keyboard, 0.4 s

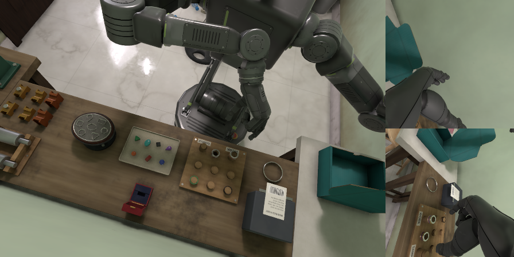R 190 542 236, -34 87 -36, 72 0 -69, 47, tips 15 4 125, 15 89 126, 6 44 75, -10 40 66, -22 39 60. L 424 306 141, -86 -10 -50, -43 -38 82, 96, tips 15 12 123, 21 -106 124, 4 -106 125, -13 -107 122, -28 -104 102. Camera 685, 9 92 38, 100 -9 0

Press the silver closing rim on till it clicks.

R> d2 r9 w12
